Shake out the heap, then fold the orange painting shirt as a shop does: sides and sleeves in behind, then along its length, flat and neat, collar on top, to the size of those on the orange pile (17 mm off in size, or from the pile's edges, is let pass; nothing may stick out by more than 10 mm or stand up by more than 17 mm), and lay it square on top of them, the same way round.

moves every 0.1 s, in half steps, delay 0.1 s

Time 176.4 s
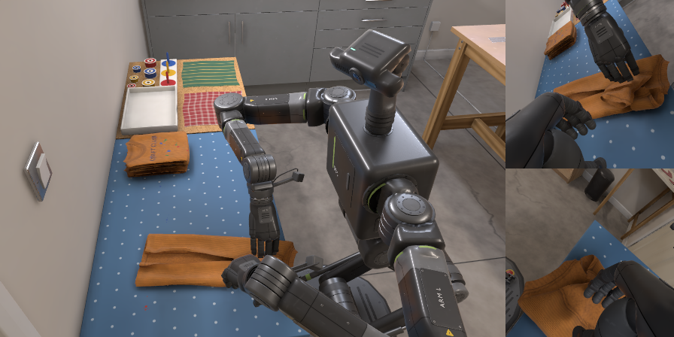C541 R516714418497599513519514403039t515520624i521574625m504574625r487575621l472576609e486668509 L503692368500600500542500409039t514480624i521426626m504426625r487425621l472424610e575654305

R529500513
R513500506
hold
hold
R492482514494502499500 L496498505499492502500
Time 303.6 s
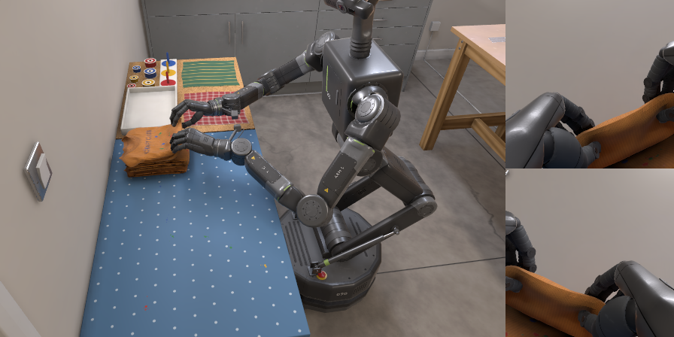C541 R437701536431552451445417490004t516541623i521560625m504560625r487556622l472557609e525708629 L441701509419553525556582507004t516459622i521441625m504441624r487445622l473444609e551712446

R510512502500500509500 L513514501498500510500
R510514502500500509500 L513512501499500508500
R511512500498500510500 L511510500499500508500e517518512
R511512500499500508500 L509510500499500508500e517516512
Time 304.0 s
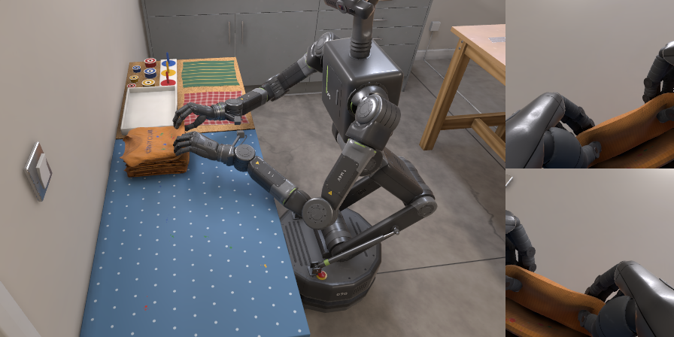C541 R439704536427547450451414490004t517541623i521560625m504560625r487556622l472557609e530714627 L443704509416548525550586506003t517459623i521441625m504441624r487445622l473444609e556717449

R508508501499500508500 L508510501499500508500e518516514
R508506501e517514492 L508508501499500506500e517516516
R508508501498500504500e513512495 L508508501499500506500e514514513
R506506501500500504500e511510494 L506506501
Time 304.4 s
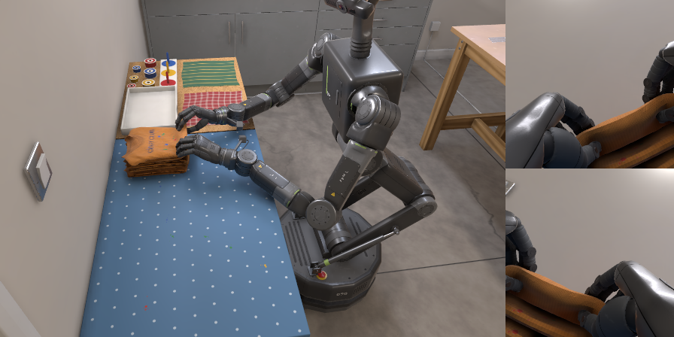C541 R440706536425543450455411491004t517541623i521560626m504560625r487556622l472557609e535718624 L445706509413544524546589505003t517459623i521441625m504441624r487445622l473444609e559720452

R504504500500500504500e510508493 L504504502501500503500
hold
L503498499
hold
